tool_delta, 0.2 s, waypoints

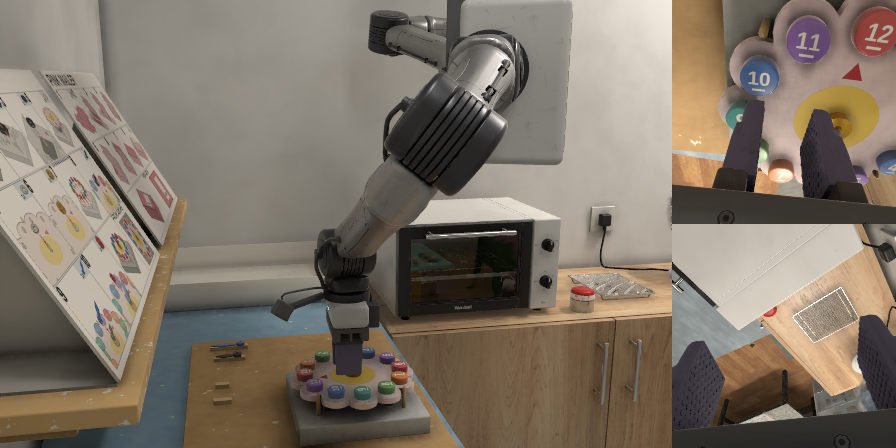R 451 55 1895, 0 100 0, 27 0 96, 94. L 13 424 961, 0 100 0, -12 0 99, 29. Base. Camera 542, 0 21 98, 100 1 0

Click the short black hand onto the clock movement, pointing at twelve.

R500501499 L527547497500500499498
